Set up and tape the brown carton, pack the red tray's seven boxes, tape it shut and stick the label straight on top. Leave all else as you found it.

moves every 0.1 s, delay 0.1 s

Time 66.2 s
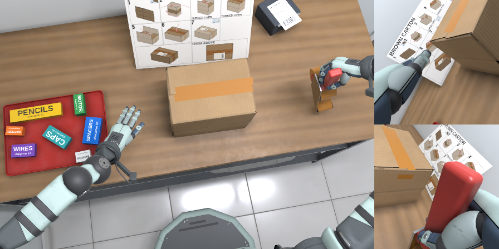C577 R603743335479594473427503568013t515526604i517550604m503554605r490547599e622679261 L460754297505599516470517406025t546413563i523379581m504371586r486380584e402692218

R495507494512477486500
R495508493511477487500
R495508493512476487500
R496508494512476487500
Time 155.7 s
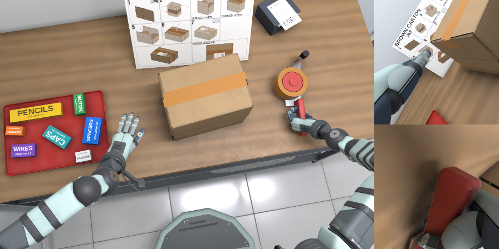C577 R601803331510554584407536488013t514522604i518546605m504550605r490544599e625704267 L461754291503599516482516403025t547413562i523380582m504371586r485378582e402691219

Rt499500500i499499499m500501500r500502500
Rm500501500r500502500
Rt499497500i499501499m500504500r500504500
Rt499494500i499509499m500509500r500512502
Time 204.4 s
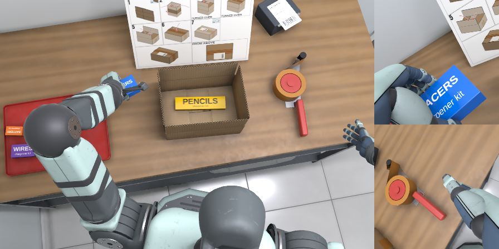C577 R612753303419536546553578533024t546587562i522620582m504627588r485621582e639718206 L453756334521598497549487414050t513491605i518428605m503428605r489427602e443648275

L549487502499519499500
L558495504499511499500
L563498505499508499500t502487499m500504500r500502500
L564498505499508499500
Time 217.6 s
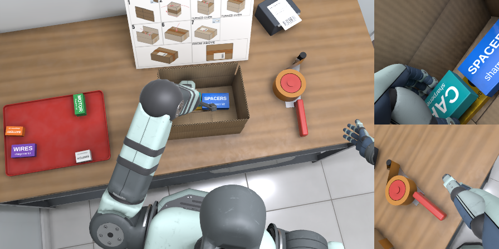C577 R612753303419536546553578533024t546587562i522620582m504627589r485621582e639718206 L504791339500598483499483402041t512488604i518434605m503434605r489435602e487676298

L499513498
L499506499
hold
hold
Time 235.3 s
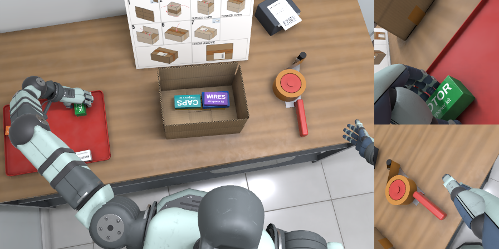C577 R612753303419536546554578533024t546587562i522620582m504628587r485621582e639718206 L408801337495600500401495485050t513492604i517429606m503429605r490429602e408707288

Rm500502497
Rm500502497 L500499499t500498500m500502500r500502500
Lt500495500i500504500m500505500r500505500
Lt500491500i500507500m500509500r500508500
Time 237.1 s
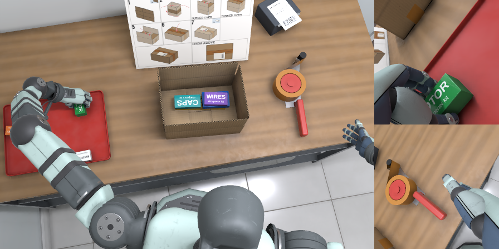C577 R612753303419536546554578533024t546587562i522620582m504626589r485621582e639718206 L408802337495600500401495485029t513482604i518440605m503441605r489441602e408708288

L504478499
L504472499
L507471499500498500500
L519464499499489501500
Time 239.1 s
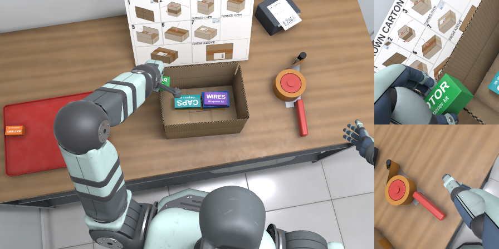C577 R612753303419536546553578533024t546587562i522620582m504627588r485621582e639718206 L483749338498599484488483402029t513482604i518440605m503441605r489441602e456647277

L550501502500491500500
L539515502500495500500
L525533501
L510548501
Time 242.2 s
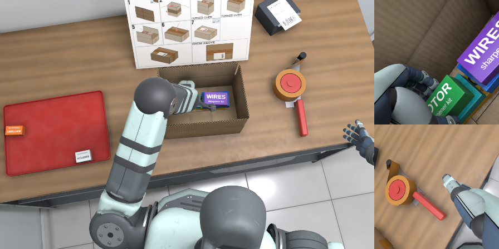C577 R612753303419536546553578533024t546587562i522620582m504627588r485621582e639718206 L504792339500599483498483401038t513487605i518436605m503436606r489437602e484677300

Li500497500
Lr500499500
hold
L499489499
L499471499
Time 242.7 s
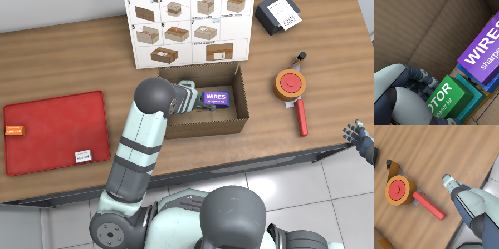C577 R612753303419536546553578533024t546587562i522620582m504627588r485621582e639718206 L504792339500599483498483401045t513490605i518432605m503432606r489432602e484677300

L499455499
L499447499
L499444499
L499443499
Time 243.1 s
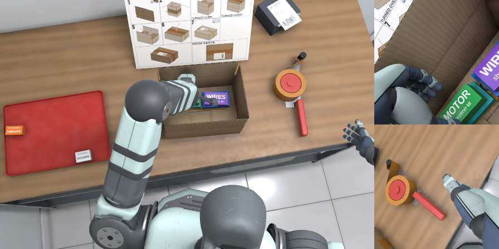C577 R612753303419536546553578533024t546587562i522620582m504627588r485621582e639718206 L504775339500599483498483401045t513490605i518432605m503432606r489432602e481664292

L494449499
L485459498
L472473497499501499500t500503500i500496500m500497500r500496500
L457487497500505498500t500506500i500493500m500493500r500493500
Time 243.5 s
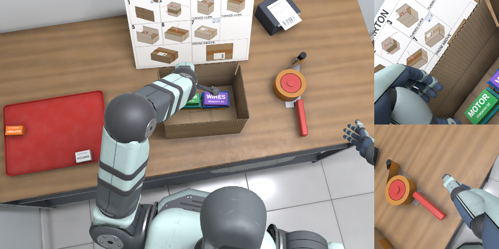C577 R612753303419536546553578533024t546587562i522620582m504627588r485621582e639718206 L501754339499599483498483401046t513490605i518432605m503432606r489432602e474651281

L448497496500508498500t500510500i500490500m500490500r500490500
L445499495500509498500
L445499495500508498500
L446498495501508498500
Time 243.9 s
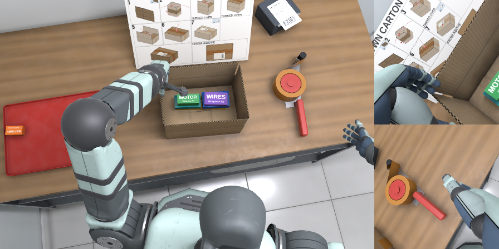C577 R612753303419536546553578533024t546587562i522620582m504627588r485621582e639718206 L482750338501599483488484402063t513498605i518422606m503423606r489422602e456647277

L448503488500512497500
L451512475499518496500
L452520465499522494500
L454522462499523493500
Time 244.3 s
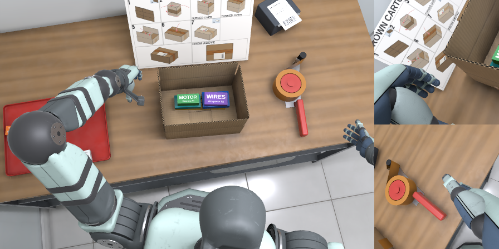C577 R612753303419536546553578533024t546587562i522620582m504627588r485621582e639718206 L463751334502599484473485405066t513500605i518421606m503422606r489421602e434649271

L453526461498526493500e471516495
Rm500502497 L451532461497530493500e492516517
L449536460496532493500e492524527
L448537459495533492500e480535523
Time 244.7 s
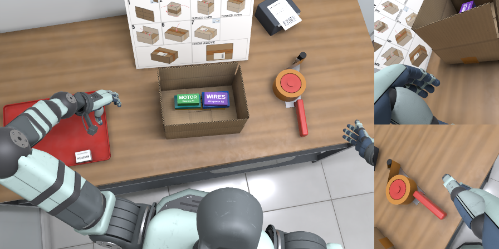C577 R612753303419536546554578533024t546587562i522620582m504627588r485621582e639718206 L443761318507598480440488421066t513500605i518421606m503422606r489421602e420657269

L452535461495529493500
Rm500502497 L459532466496523495500
L466529471496519496500
L469528474496517497500
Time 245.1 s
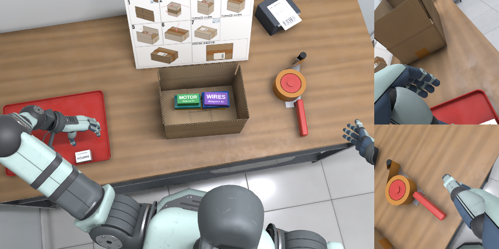C577 R612753303419536546554578533024t546587562i522620582m504627588r485621582e639718206 L420778300506595471409493459066t513500605i518421606m503422606r489421602e411672277

L477522480497513498500
L489510490
hold
L501499499500500501500
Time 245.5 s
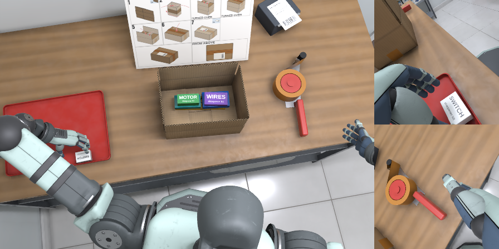C577 R612753303419536546554578533024t546587562i522620582m504627589r485621582e639718206 L410787292504594466403495477066t513500605i518421606m503422606r489421602e407682280

hold
hold
hold
hold
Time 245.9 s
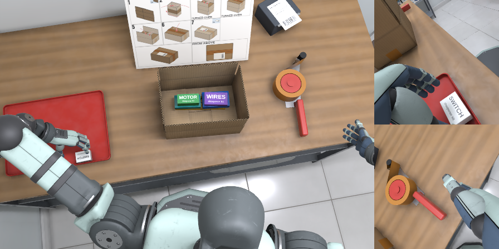C577 R612753303419536546553578533024t546587562i522620582m504627589r485621582e639718206 L411787292503594466403495477066t513500605i518421606m503422606r489421602e408682281

L501500500
hold
hold
hold
L506515495500502500500
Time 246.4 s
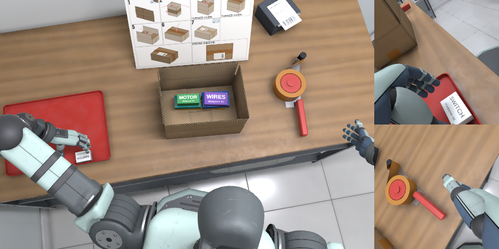C577 R612753303419536546554578533024t546587562i522620582m504627589r485621582e639718206 L411787292503594466403494477066t513500605i518421606m503422606r489421602e408682281

L512529492500503500500
L509528494500502500500
L503519498500501500500
L500516499
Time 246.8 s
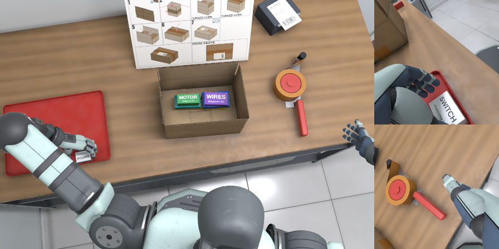C577 R612753303419536546554578533024t546587562i522620582m504627589r485621582e639718206 L414797290502594466402494479066t513500605i518421606m503422606r489421602e408688284

L500514499
L500509499
hold
Lt500498500i500503500m500503500r499504500
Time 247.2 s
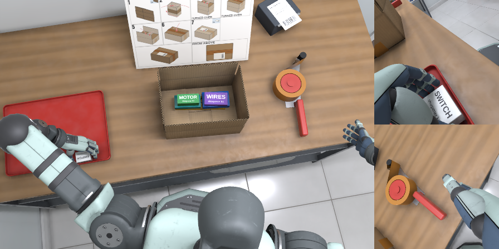C577 R612753303419536546553578533024t546587562i522620582m504627588r485621582e639718206 L414802291502594466402495480066t513500605i518421606m503422606r491422602e407693285

Lt500494500i500506500m500507500r499507500
Lt500491500i500509500m500510500r499510501
Lt500489500i500510500m500512500r499513501
Lt500490500i500511500m500511500r499513501
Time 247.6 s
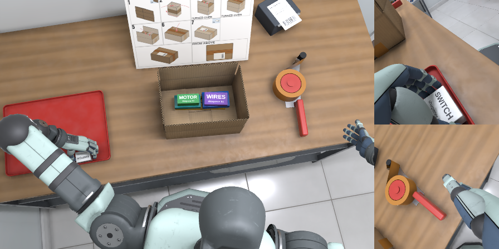C577 R612753303419536546553578533024t546587562i522620582m504627588r485621582e639718206 L415802291503594466402496480056t513495605i518427606m503427605r491425601e406693284

Lt500495500i500504500m500502500
Lt500498500i500501500r499505500
Lt500491499i500503499m500502499r499502500
Lt500485499i500507499m500504499r499499500
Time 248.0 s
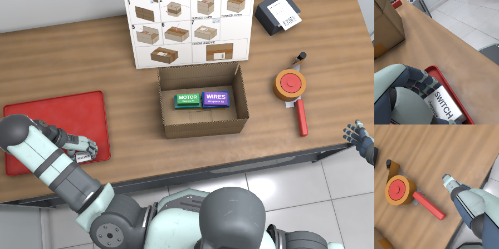C577 R612753303419536546553578533024t546587562i522620582m504627588r485621582e639718206 L415802291503594466402496480048t513492605i518432606m503432606r490433602e407693284

Lt500485498
Lt500484498i500509499m500506499
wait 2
L500491499
L501480500
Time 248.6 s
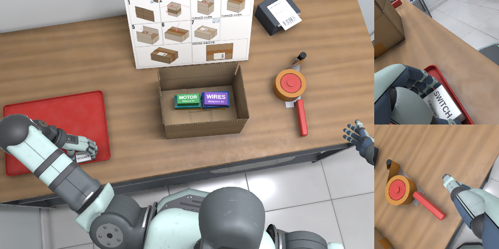C577 R612753303419536546553578533024t546587562i522620582m504627588r485621582e639718206 L415802291502594466402495480045t513490605i518433605m503432605r490432602e406693284

L503474501t501486498r500502500
L507471502
L517463507500501499500
L527455513500502499500
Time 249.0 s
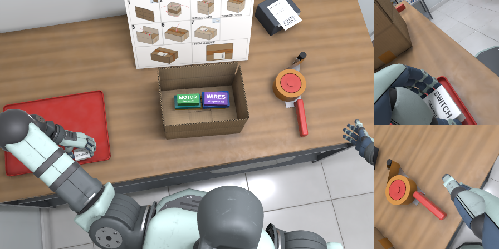C577 R612753303419536546554578533024t546587562i522620582m504627588r485621582e639718206 L416792291502594466402495480045t513491604i518433605m503433605r490432602e410684284

L533452517500503499500
L535453517500503499500e521464490
L537460518500502499500
Rm500502497 L540469520500502498500
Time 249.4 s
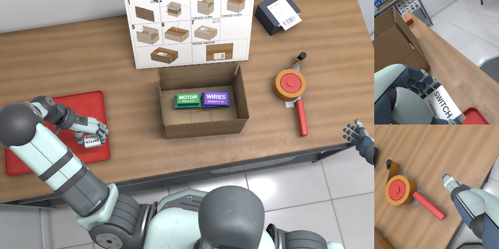C577 R612753303419536546553578533024t546587562i522620582m504627588r485621582e639718206 L431770299501594466401496484045t513491604i518433605m503433605r490433602e419668282

L542473522500502498500
L542475522500502498500
L542476522500502499500
Rm500502497 L543478522501502499500
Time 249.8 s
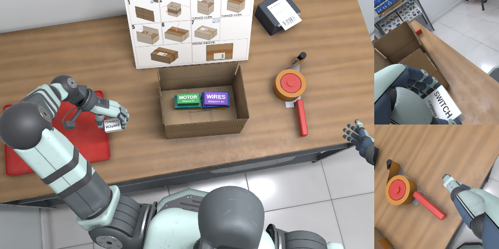C577 R612753303419536546553578533024t546587562i522620582m504627588r485621582e639718206 L449759308502594466401497487045t513491604i518433605m503433605r490433602e426660280

L543479521501502498500
L544480520500502498500
L550487514500502499500
L558495507
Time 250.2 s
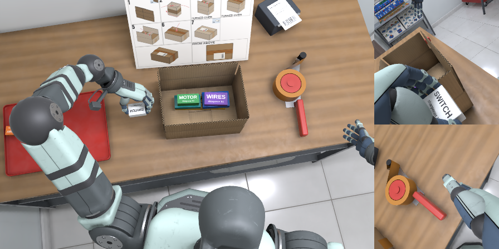C577 R612753303419536546553578533024t546587562i522620582m504627589r485621582e639718206 L466751317502594466400499490045t513491604i518433605m503433605r490433602e432659283

L563498504501500499500
L564498504501500499500
L564498504
L563499504
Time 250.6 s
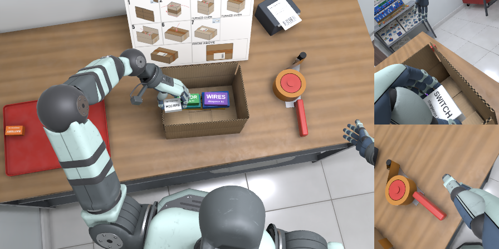C577 R612753303419536546553578533024t546587562i522620582m504627589r485621582e639718206 L496749320501594466400499492045t513491604i518433605m503433605r490433602e443659288

L563499504501501499500
L561501504
L551516503
L537533502
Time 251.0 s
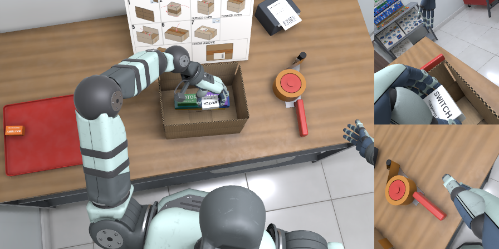C577 R612753303419536546553578533024t546587562i522620582m504627589r485621582e639718206 L520749322501594466400499493045t513491604i518433605m503433605r490433602e458663295

L518546501
L504552500
L497555499
L497555499
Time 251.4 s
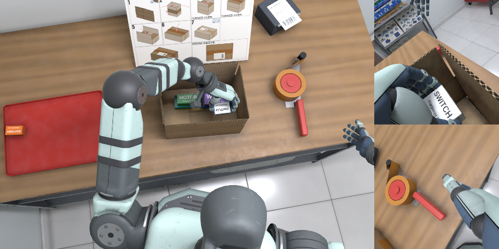C577 R612753303419536546553578533024t546587562i522620582m504627589r485621582e639718206 L530770322502594466400499493045t513491604i518433605m503433605r490433602e468675303

L498555499
L499553499
L498539499
L498524499
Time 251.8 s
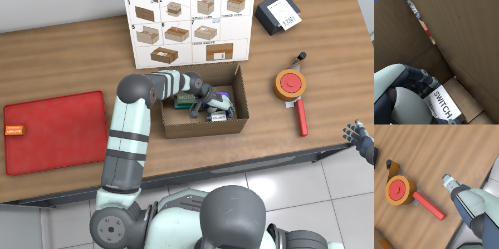C577 R612753303419536546553578533024t546587562i522620582m504627589r485621582e639718206 L530793322502594466400499493045t513491604i518433605m503433605r490433602e472693309

L498517499
L499515499
L499509499
hold
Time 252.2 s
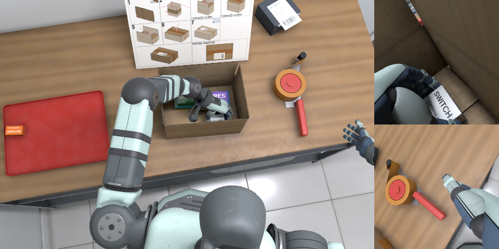C577 R612753303419536546553578533024t546587562i522620582m504627589r485621582e639718206 L530801322502594466400499493045t513491604i518433605m503433605r490433602e473701310

hold
Lt499489499i499506499m501504499
Lt500496500i500502500m500502500
Lt500501500i500499500m500499500r500499500
hold
Lt500501500i500499500m500499500r500498500
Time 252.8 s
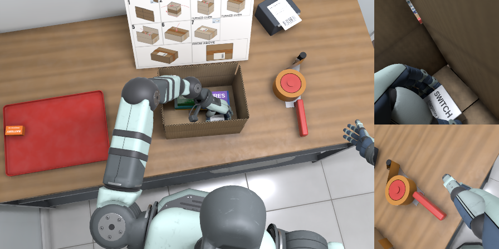C577 R612753303419536546553578533024t546587562i522620582m504627588r485621582e639718206 L530801322502594466400499493048t514492604i518432605m503432606r490432602e473701310

L499500499i500499500m500499500r500498500
Lt500503500i500497500m500497500r500496500
Lt500506500i500494500m500493500r500491500
Li500494500m500493500r500490500
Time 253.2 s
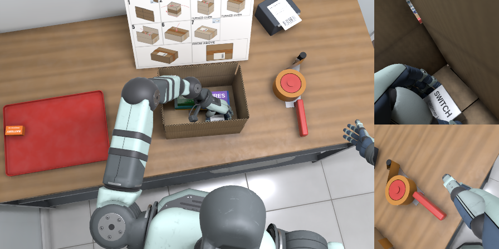C577 R612753303419536546553578533024t546587562i522620582m504627588r485621582e639718206 L530801322502594466400499493052t513494604i518429605m503430606r490430602e473701310

Lt499503500r500491500
Lt499500500r499494500
hold
L499496499
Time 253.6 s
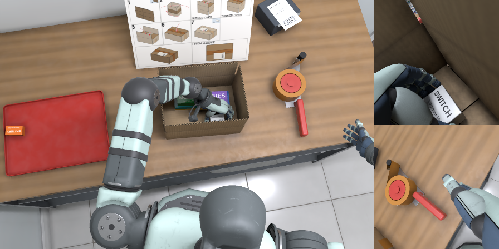C577 R612753303419536546553578533024t546587562i522620582m504627588r485621582e639718206 L530801322502594466400500492061t513498604i518424605m503424606r490421602e473701310

L499480499
L499462500r500502500
L500451500r500504500
L500448498
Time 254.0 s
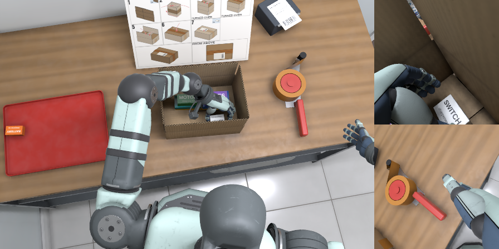C577 R612753303419536546553578533024t546587562i522620582m504627588r485621582e639718206 L530793323502594466400499492061t513498604i518424605m503424606r489419602e472694309

L499448498
L499448499
Rm500502497 L499448500499500499500
L497449499e485472486
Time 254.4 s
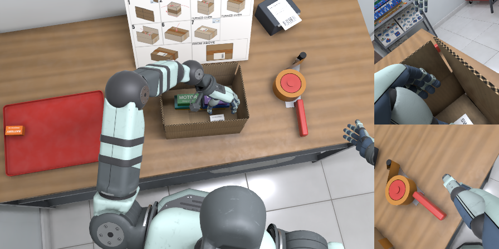C577 R612753303419536546553578533024t546587562i522620582m504627588r485621582e639718206 L530768322502594467400499493061t513498604i518424605m503424606r489423602e469677304

L484456498e479474486
L468466497500499500500t500498500i500502500m500502500r500502500e474476485
L451480496500491500500t500495500i500505500m500505500r500505500e465478482
L439492495500482500500i500505500r500505500
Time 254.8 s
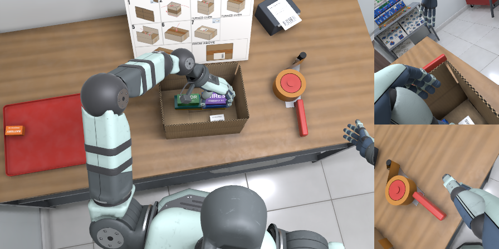C577 R612753303419536546553578533024t546587562i522620582m504627588r485621582e639718206 L521751322503594467400500490059t513497604i518425605m503425606r489424602e460665297

L433498494500477500500t500495500i500504500m500505500r500505500
L433499494499477501500t500495500m500501500
L434499494499477501500t500499500m500501500r500501500
L434499494500477501500t500498500i500502500m500501500r500501500
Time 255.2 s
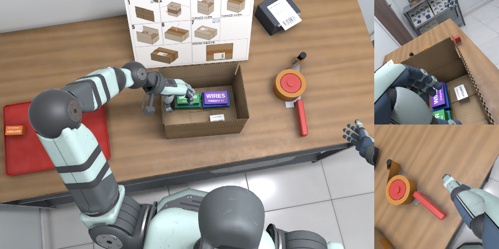C577 R612753303419536546553578533024t546587562i522620582m504627588r485621582e639718206 L494750320514594469409500458049t513491604i518430605m503429606r489429602e441657285

L434499493500477501500t500501500i500501500
L435499493500476500500
L443503498500473500500i500499500e480496473
L451507503499470501500e499494487
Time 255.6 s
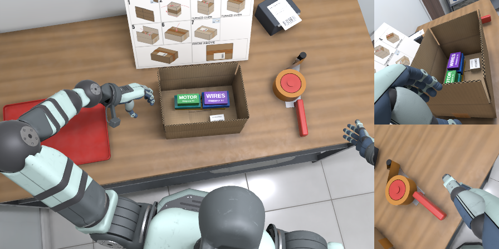C577 R612753303419536546553578533024t546587562i522620582m504627588r485621582e639718206 L470750318523594475427500432048t513491605i518431605m503430606r489430602e424654270

L455508506499467501500e512492499
L457508506500466501500e516492505
L457507505500467501500e518495511
L456508504500467500500e519499517
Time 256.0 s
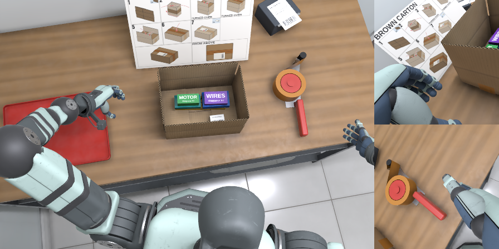C577 R612753303419536546553578533024t546587562i522620582m504627588r485621582e639718206 L448754321532594489472499404048t513491604i518430605m503430606r489430602e426651267

L456508504500467500500e520503522
L457508505500467500500e516504520
L457507506500467500500e508505514
L458508504500467501500
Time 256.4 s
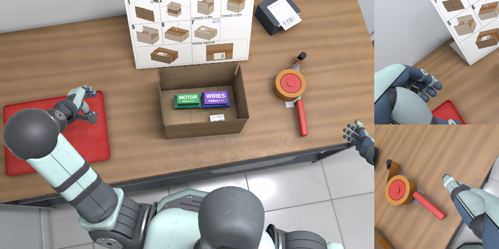C577 R612753303419536546553578533024t546587562i522620582m504627588r485621582e639718206 L429757324534594505522498402049t513491604i518430605m503430606r489430602e434652275

L464509499501466501500
L471509495501466500500
L475509493501466500500
L476510493500467500500
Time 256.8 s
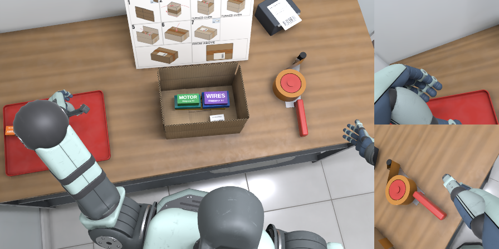C577 R612753303419536546554578533024t546587562i522620582m504627588r485621582e639718206 L414761324527594521566498425049t513491604i518430605m503430606r489430602e437653279

L476510494500467499500
L476510494501466499500e526512522
L475510494501466500500e525515522
L475510494501466500500
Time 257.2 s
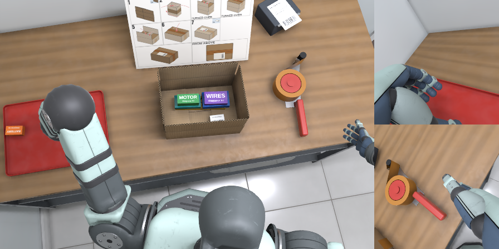C577 R612753303419536546553578533024t546587562i522620582m504627588r485621582e639718206 L405765322517594531592497460049t513491604i518430605m503430606r489430602e447657288

L475509494501465500500
L475510494500465499500
L475510494500466499500
L475510494501466499500
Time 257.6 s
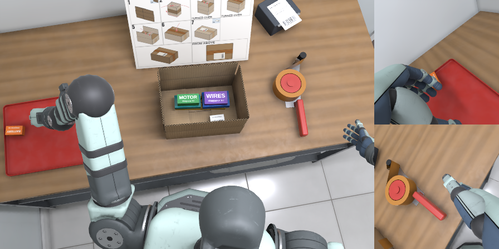C577 R612753303419536546553578533024t546587562i522620582m504627588r485621582e639718206 L393770320498594535599496516049t513491604i518430605m503430606r489430602e453665296

L475510494501466500500
L474511495500466500500
L471512497500467500500
L469514499501468500500
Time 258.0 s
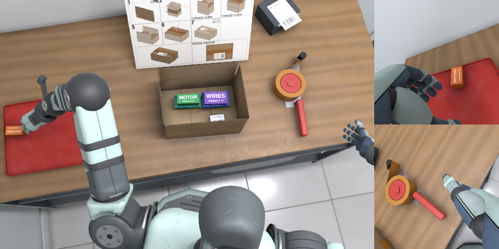C577 R612753303419536546553578533024t546587562i522620582m504627588r485621582e639718206 L383774318484594531582496556049t513491604i518430605m503430606r489430602e450673301

L468515500501469500500
L467514500501469499500
L467514500501469499500
L468514500501470500500
